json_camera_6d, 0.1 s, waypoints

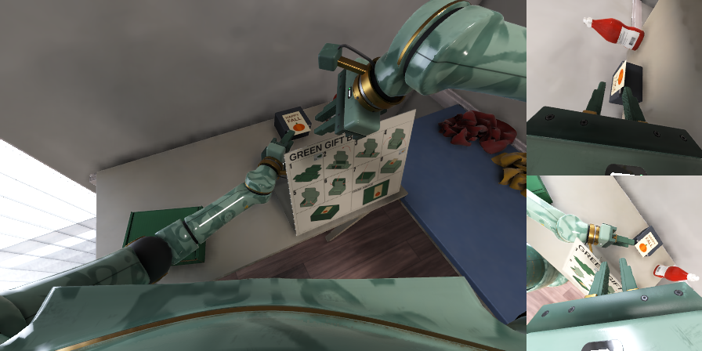R 120 -107 410, -32 14 94, 12 -97 19, 20. L 86 -117 635, 47 -70 53, 2 61 79, 31. Base. Camera 584, 0 -50 -87
{"right": {"position": [0.120, -0.107, 0.410], "rotation": [-0.939, -0.175, -0.295, 0.121, -0.974, 0.191], "gripper": 0.020}, "left": {"position": [0.086, -0.117, 0.635], "rotation": [0.883, 0.363, -0.298, 0.016, 0.610, 0.792], "gripper": 0.031}, "base": [0.000, 0.000, 0.000]}

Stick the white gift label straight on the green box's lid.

{"right": {"position": [0.120, -0.107, 0.410], "rotation": [-0.939, -0.175, -0.296, 0.121, -0.974, 0.192], "gripper": 0.020}, "left": {"position": [0.106, -0.120, 0.660], "rotation": [0.886, 0.393, -0.246, -0.010, 0.546, 0.838], "gripper": 0.026}, "base": [0.000, 0.000, 0.000]}
